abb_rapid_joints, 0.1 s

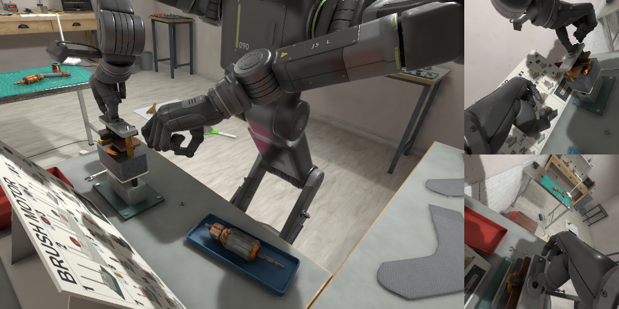R joints 108 12 -118 90 100 -103 168, 442 -120 1020, 0 0 -100, -12 -99 0, 7, tips 18 31 106, 18 63 108, 7 43 74, -10 40 66, -22 39 60. L joints 108 51 -125 129 23 -36 82, 438 102 1018, 25 -18 -95, -77 55 -31, 10, tips 17 -29 106, 18 -65 108, 6 -43 74, -10 -40 66, -21 -39 59. Torso joints 358. Base. Camera 694 490 1303, -64 -56 -52, -69 72 6
T_ROB_R: MoveAbsJ [107.6,11.8,-117.5,89.9,100.2,-103.4,167.7], vmax, fine, tool0;
T_ROB_R: g_MoveTo 7.2;
T_ROB_R: Set_thumb [17.7,30.8,106.3];
T_ROB_R: Set_index [18.0,62.7,107.5];
T_ROB_R: Set_middle [6.6,43.5,74.0];
T_ROB_R: Set_ring [-9.7,40.0,66.0];
T_ROB_R: Set_little [-21.6,39.0,59.6];
T_ROB_L: MoveAbsJ [108.0,51.1,-125.3,128.5,22.8,-36.1,82.5], vmax, fine, tool0;
T_ROB_L: g_MoveTo 9.9;
T_ROB_L: Set_thumb [17.3,-28.9,106.1];
T_ROB_L: Set_index [17.5,-64.6,107.8];
T_ROB_L: Set_middle [6.3,-43.0,73.7];
T_ROB_L: Set_ring [-9.6,-40.4,65.9];
T_ROB_L: Set_little [-21.0,-39.5,59.2];
Set_torso [357.8];
Set_base [0.0,0.0,0.0];

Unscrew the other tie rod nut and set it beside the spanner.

T_ROB_R: MoveAbsJ [107.6,11.9,-117.5,89.9,100.1,-103.4,167.6], vmax, fine, tool0;
T_ROB_R: g_MoveTo 2.7;
T_ROB_R: Set_thumb [17.7,34.9,106.3];
T_ROB_R: Set_index [18.0,58.7,107.5];
T_ROB_R: Set_middle [6.6,44.3,73.4];
T_ROB_R: Set_ring [-9.7,39.9,65.7];
T_ROB_R: Set_little [-20.6,38.9,59.3];
T_ROB_L: g_MoveTo 10.3;
T_ROB_L: Set_thumb [17.3,-28.2,106.0];
T_ROB_L: Set_index [17.3,-64.5,107.8];
T_ROB_L: Set_middle [6.3,-43.1,73.9];
T_ROB_L: Set_ring [-9.7,-40.5,65.6];
T_ROB_L: Set_little [-20.7,-39.4,59.2];
Set_base [0.1,0.1,0.0];
